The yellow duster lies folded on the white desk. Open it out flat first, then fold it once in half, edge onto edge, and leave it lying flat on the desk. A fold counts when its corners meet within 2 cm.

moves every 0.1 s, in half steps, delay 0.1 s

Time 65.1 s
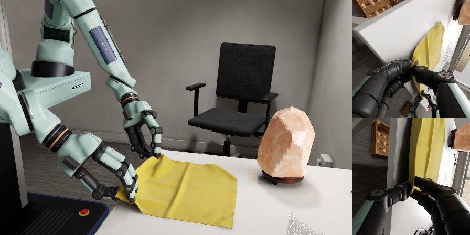C517 R476592409576565497564424491000t500492677i515507679m485506679e367480390 L487591464544562435560425470000t500507677i515493679m485493679e414471511

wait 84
R516472493494492502500 L500472492492490508500
R533444484488486507500 L497446484485480517500
R541430482484484509500 L495432480481476519500
R541432482485484511500 L493434480481476521500t500490496i500508497m500507497
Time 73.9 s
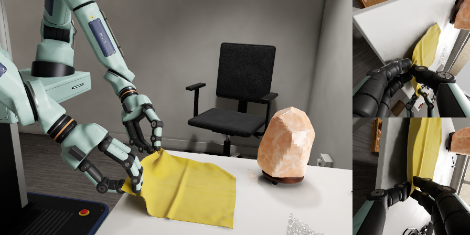C517 R481582407574567499567426502000t500492677i515507678m485506679e372469396 L487582462546560435569430485000t500507677i515492679m485493679e413462515

R543432480485484511500 L495434478481476521500t500491496i500507497
R543430482484484509500 L497434480481476521500t500493497i500506498m500506498
R541432482484482509500 L495434480481476521500
R541434480485482511500 L495434476481476521500t500492497i500507497
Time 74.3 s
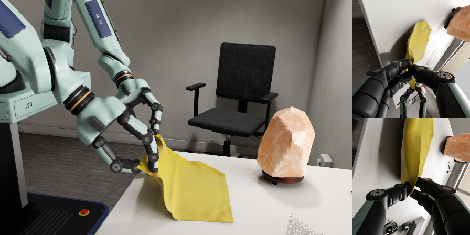C517 R490568402569572500571432519000t500492677i515507678m485506679e379455406 L486568457549558435580441508000t500507678i515492679m485493679e411451522

R543436480481482511500 L493438470479474523500
R545438480479480511500 L492442464475474525500
R547442480475478511500 L490444456471472527500
R547444478473478511500 L490446450469472528500t500491496i500508497m500507497
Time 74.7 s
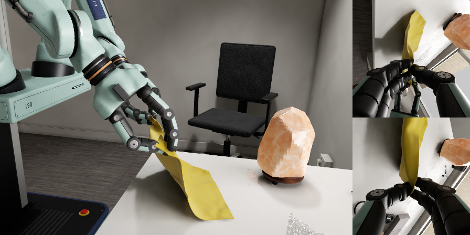C517 R501553397563578498571444543000t500492677i515507678m485506679e387447415 L484554448552555434586464538000t500507678i515492679m485493679e409444528

R547444478473478511500 L489446448469472528500t500490495m500508496
R547444478473476511500 L488446451469472530500t500489495i500509496
R547446480473476511500 L488446451469472530500t500488495i500510496m500509496
R547448480471476511500 L490448450469472530500t500487494i500511495m500510496
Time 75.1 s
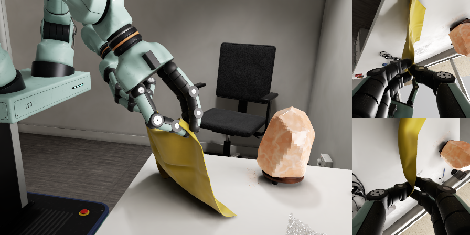C517 R511542392557582492565461565000t500492677i515507679m485506679e395444422 L481542437554551433580494560000t500507678i515492679m485493679e406441530

R545452484473476511500 L489452448470472532500
R541458488475476511500 L487458445470474532500
R538464490475476513500 L487466441470474532500
R536472494477476515500 L489472438470476534500
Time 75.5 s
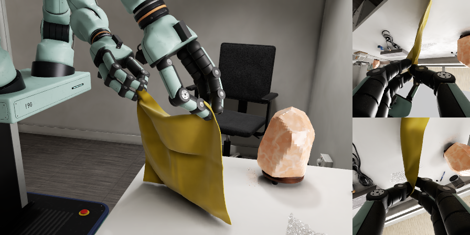C517 R518534390552585487555478581000t500492677i515507679m485506679e403446426 L479534426555549433566523572000t500507678i515492679m485493679e403441528

R536474496477476515500 L489476438468478534500
R534476496477476513500 L489478440468478534500
R530478499479476511500 L487478445471480531500
R524482499481480511500 L487482449475482527500
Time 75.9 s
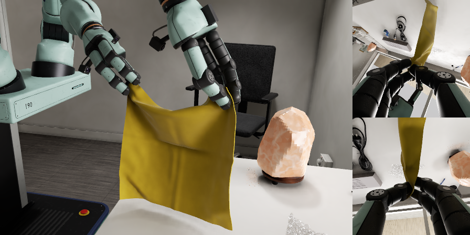C517 R526528389545587482538499592000t500492677i515507679m485506679e411450429 L476529412554547431541557571000t500507678i515492679m485493679e402445524

R518490501485484511500 L492488456481486521500
R514494503488486509500 L494496464487488517500
R508498504490488506500 L494496468489492513500t500489495i500510496m500509496
R504498504492490504500 L493498472490494510500t500492496i500507497m500507497
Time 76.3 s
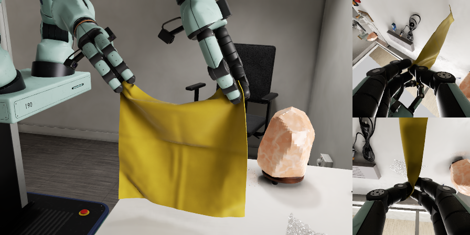C517 R528527389542588479529508595000t500492677i515507678m485506679e416453432 L475528405554547430529567568000t500507678i515492679m485493679e398449518

R504500504496494502500 L497498484494496506500t500493497m500506497
hold
hold
Lm500506498
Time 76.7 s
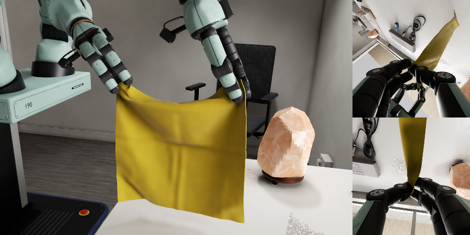C517 R529527390542588479527510596000t500492677i515507678m485506679e416453432 L475527403554547430526570567000t500507678i515491679m485492679e397451517

hold
L500500500
hold
hold
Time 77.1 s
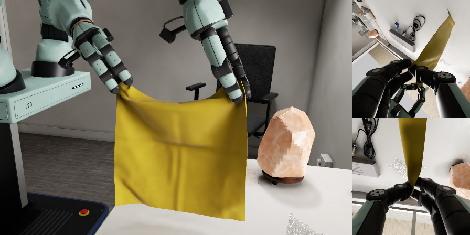C517 R529527390542588479527510596000t500492677i515507678m485506679e416453432 L475528403554547430526570567000t500507678i515492679m485493679e397451517

hold
hold
hold
hold
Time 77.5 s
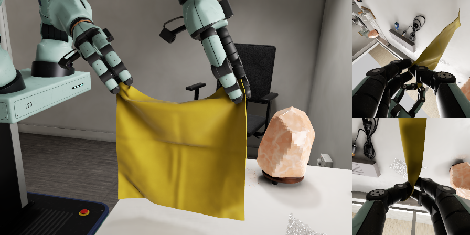C517 R529527390542588479527510596000t500492677i515507678m485506679e416453432 L475528403554547430526570567000t500507678i515492679m485493679e397451517

hold
hold
hold
hold
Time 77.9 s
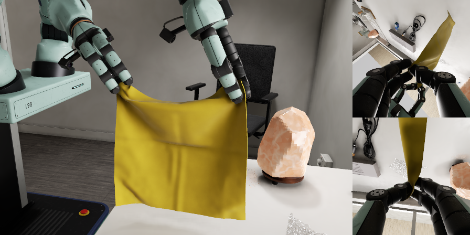C517 R529527390542588479527510596000t500492677i515507678m485506679e416453432 L475528403554547430526570567000t500507678i515492679m485493679e397451517

hold
hold
hold
hold
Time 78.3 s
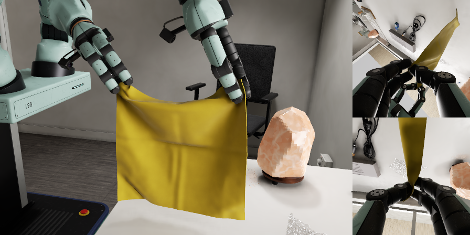C517 R529527390542588479527510596000t500492677i515507678m485506679e416453432 L475528403554547430526570567000t500507678i515492679m485493679e397451517

hold
hold
hold
hold
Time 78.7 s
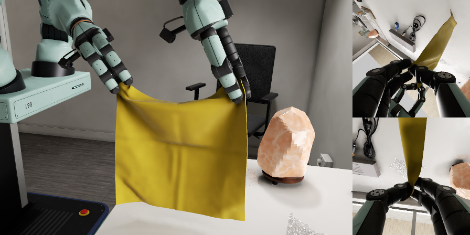C517 R529527390542588479527510596000t500492677i515507678m485506679e416453432 L475528403554547430526570567000t500507678i515492679m485493679e397451517

hold
hold
hold
hold
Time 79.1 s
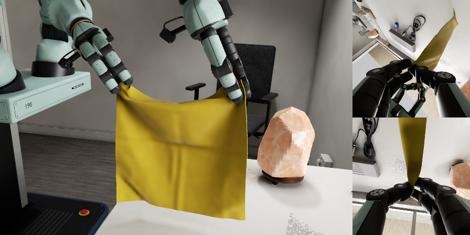C517 R529527390542588479527510596000t500492677i515507678m485506679e416453432 L475528403554547430526570567000t500507678i515492679m485493679e397451517

hold
hold
hold
hold
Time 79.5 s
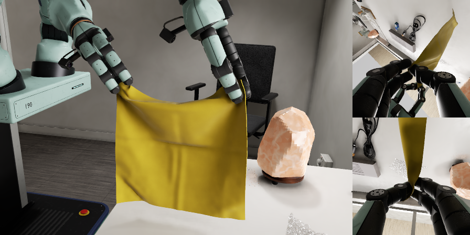C517 R529527390542588479527510596000t500492677i515507678m485506679e416453432 L475528403554547430526570567000t500507678i515492679m485493679e397451517

hold
hold
hold
hold
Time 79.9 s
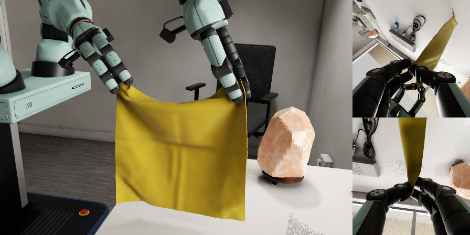C517 R529527390542588479527510596000t500492677i515507678m485506679e416453432 L475528403554547430526570567000t500507678i515492679m485493679e397451517

hold
hold
hold
hold
hold
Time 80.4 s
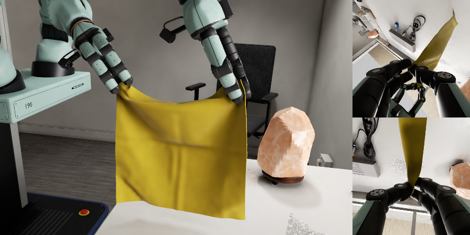C517 R529527390542588479527510596000t500492677i515507678m485506679e416453432 L475528403554547430526570567000t500507678i515492679m485493679e397451517

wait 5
R500502504 L500502504
R505516526496500502500 L505518526500500502500e535488520
R512534549492500504500 L510536550500500506500e564480539
R517542565490500506500 L515542561500500506500e574480544
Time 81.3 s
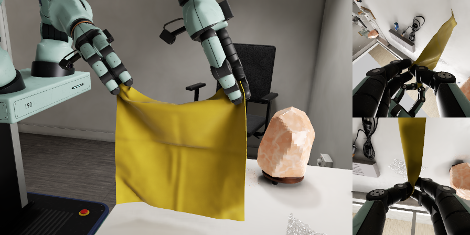C517 R530531395541588477527513596000t500492677i515507678m485506679e418453435 L476532408554548431524570567000t500507678i515492679m485493679e404449521

R515544565490500506500 L513542559500502506500t500492496m500507497e572486545
R513546561492500504500 L511548558500502506500t500493497m500506497
R515554561494500504500 L513554559500502508500t500492497
R515562563494502506500 L515560559500502508500
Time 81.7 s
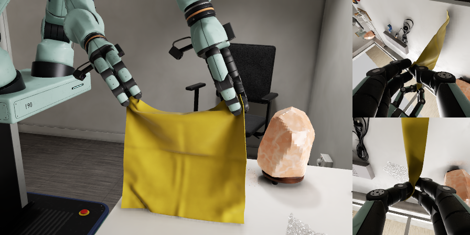C517 R533542408537588471526520595000t500492677i515507678m485506679e424453443 L479542421551550430522571567000t500507678i515492679m485493679e418447530

R515566563492502506500 L513566559502502506500
R513570563492502508500 L513568561502502506500
R513568561492502508500 L513568561502502508500t500493497
R515568563494500506500 L515570561502500508500
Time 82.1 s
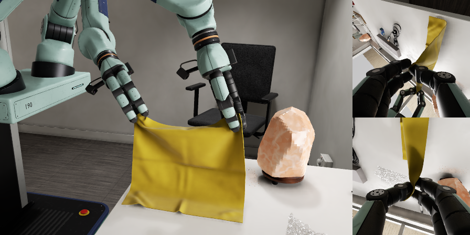C517 R536556422532589466526526593000t500492677i515507678m485506679e433459453 L481556434548554431519571568000t500507678i515491679m485492679e432451537

R515568565494500506500 L513570561502500506500
R513566561492502506500 L511568560502502506500
R515566561494502506500 L515564559502502506500
R515562557494502504500 L513560557504500506500
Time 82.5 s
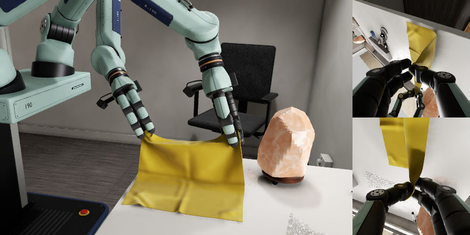C517 R539571435527588462525532591000t500493677i515507678m485506679e441468463 L484571447545557431516570569000t500507678i515491679m485492679e443457543

R513558555494502504500 L511560556504500506500
R513554557494502506500 L513556553504500504500
R513554555494502506500 L513554555504500504500
R513548551494500504500 L510546550504500504500
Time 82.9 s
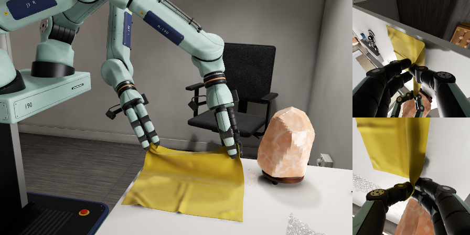C517 R542582446523588458525536590000t500493677i515507678m485506679e448480474 L486582457544560433514569571000t500507678i515491679m485492679e451464548

R510536544494500502500 L510536546
R508524540496500502500 L508526538502498502500e523514525
R508518534498500502500 L508518534504498504500
R508514532498502502500 L508514532
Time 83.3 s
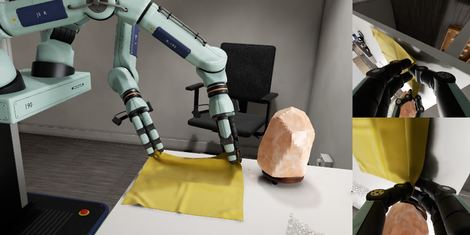C517 R544590456521587455525540588000t500493677i515507678m485506679e451487481 L489590468543563435512567573000t500507678i515491679m485492679e456467553

R505512530 L505512530504500502500
R505508518498500500500 L503510518
L502502504
R500500500
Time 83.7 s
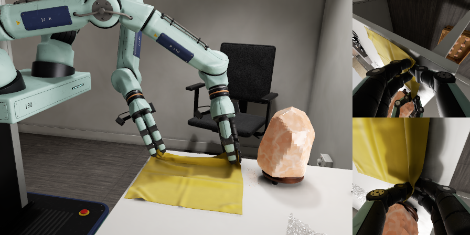C517 R545592460520587454525541588000t500493677i515507678m485506679e452491484 L489592472542564436511566574000t500507678i515491679m485492679e457467555

hold
hold
hold
hold
hold
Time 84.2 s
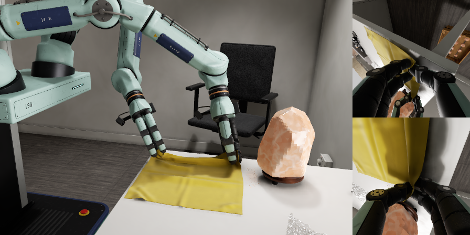C517 R545592460520587454525541588000t500493677i515507678m485506679e452491484 L489592472542564436511566574000t500507678i515491679m485492679e457467555

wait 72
R500498500510498498500t500509496i500494497m500491496 L498498502t500495497i500505498m500504498
R500496500522496495500t500495499i500506499m500505499 Lt500508499i500493499m500493499
R500494498528496493500t500479500i500520500m500519499 L498496500t500521499i500480499m500480499
R500496500530496493500t500478500i500520500m500526499 L498496500t500523500i500481499m500476500
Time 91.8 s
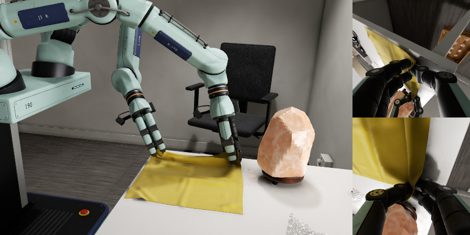C517 R545591460524592468524526593011t500482677i515517678m485515678e450486477 L489591472542564436511566574014t500519677i515482678m485482678e457467555

R500498502530498495500t500475500i500523500m500525499 L496494504498498500500t500522500i500479500m500478500
R500500502532498494500t500486500m500515500 L490496508498496502500t500516500
R502504502534498494500i500508500 L483496515496494504500t500514501
R504504502534500496500t500498500 L475496519494490506500t500513501m500498500
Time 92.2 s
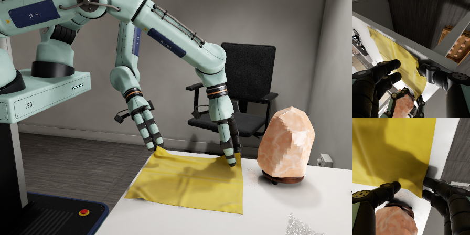C517 R545591461528595487524506597047t500464677i515534678m485534678e447483463 L487589473543563436509568573043t500531675i515466678m485466678e457465556

R508506508530502499500 L473494523494488508500t500512501
R513506511524502499500 L473494523494486508500t500511501
R513506517516502499500 L475496521492484506500
R515502523510502500500 L477498515492480506500
